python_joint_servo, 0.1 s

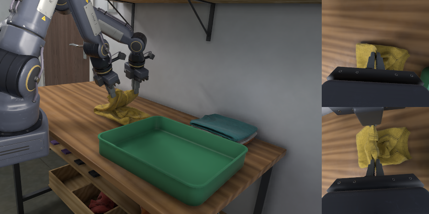R joints -44 35 -26 122 -3 3 22, 455 -35 111, 45 24 -86, 8 -97 -23, 4. L joints -36 64 -9 62 -30 66 48, 581 -25 111, 19 25 -95, 8 -97 -23, 4. Torso joints 507. Base. Camera -84 -913 392, 65 70 -30, 75 -66 8
right.servo_j([-0.776, 0.615, -0.458, 2.123, -0.044, 0.053, 0.376])
right.gripper.move(0.004)
left.servo_j([-0.622, 1.117, -0.161, 1.086, -0.519, 1.144, 0.829])
left.gripper.move(0.004)
torso.move(0.507)
base.move(0.000, 0.000, 0.000)

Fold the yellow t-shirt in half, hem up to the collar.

right.servo_j([-0.610, 0.599, -0.353, 2.149, -0.072, -0.006, 0.329])
right.gripper.move(0.000)
left.servo_j([-0.649, 1.184, -0.171, 1.021, -0.526, 1.167, 0.856])
left.gripper.move(0.000)
